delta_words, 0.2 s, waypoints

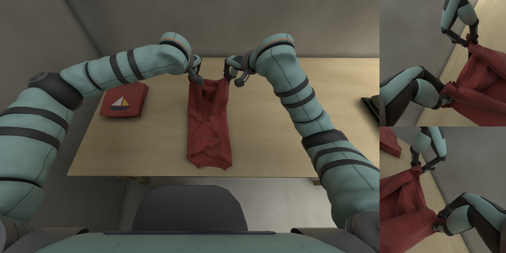R 147 339 408, 1 98 21, -45 -19 87, 1, tips 13 29 105, 18 42 106, 4 42 105. L 17 339 411, 1 98 21, -46 19 -87, 0, tips 12 -31 104, 18 -41 105, 4 -41 104. Base. Head 0 50. Camera 496, 0 87 48, 100 0 0

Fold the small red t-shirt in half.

R down 1 away 1 close 1t505538479i497476486m500489493 L down 1 away 1t505465479i497524486m500511494 B484500500
